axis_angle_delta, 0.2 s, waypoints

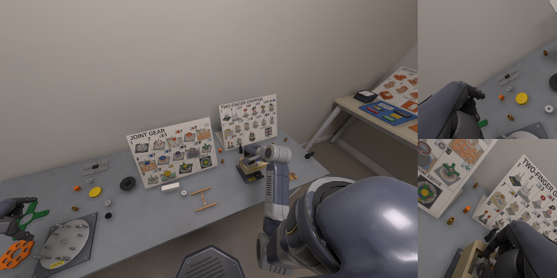R 431 -357 137, 5 -5 -100, 100 -6 5, 5, tips 15 33 124, 16 62 125, 6 44 74, -10 40 66, -22 39 60. L 411 441 253, 17 3 -98, -97 -17 -17, 71, tips 15 11 123, 16 -106 124, 6 -43 76, -10 -40 66, -21 -39 60. Base. Head -20 46. Camera 108 -27 726, 65 -24 -72, -34 -94 0

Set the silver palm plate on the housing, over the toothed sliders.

right gripper: 0.5; thumb: 0.0 0.1 0.0; index: 0.0 0.0 0.0; middle: 0.0 0.0 0.0; ring: 0.0 0.0 0.0; little: 0.0 0.0 0.0
left position: 0.0 0.0 0.0; gripper: 7.0; thumb: 0.0 0.1 0.0; index: 0.0 0.0 0.0; middle: 0.0 0.0 -0.2; ring: 0.0 0.0 0.0; little: 0.0 0.0 0.0
base: 0.0 0.0 0.0
